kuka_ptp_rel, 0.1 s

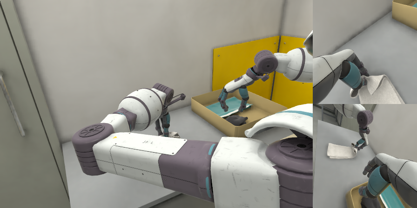R joints 103 63 -70 121 78 -62 13, 656 -181 182, -1 0 -100, 71 70 0, 46, tips 21 25 153, 30 91 155, 6 91 154. L joints 108 39 -86 94 65 -76 57, 794 122 58, -30 0 -95, -95 0 30, 0, tips 13 -43 153, 29 -60 154, 5 -66 156. Torso joints 406. Base. Camera -85 524 704, 83 -35 -44, -42 -90 -8

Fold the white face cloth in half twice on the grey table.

R: GRIP(45.4)
L: PTP_REL {A1 0.03, A2 -0.04, A3 0.04, A4 -0.06, A5 0.21, A6 -0.23, A7 0.15}
